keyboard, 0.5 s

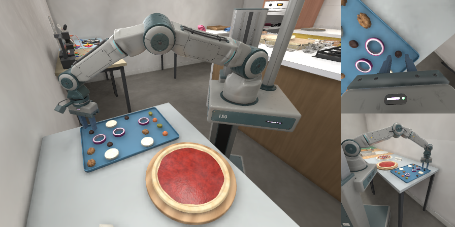R -362 445 560, -1 100 0, -96 -1 28, 37. Base. Camera 1285, 0 56 83, 100 1 0

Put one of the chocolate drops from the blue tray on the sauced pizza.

> a1 f11 s2
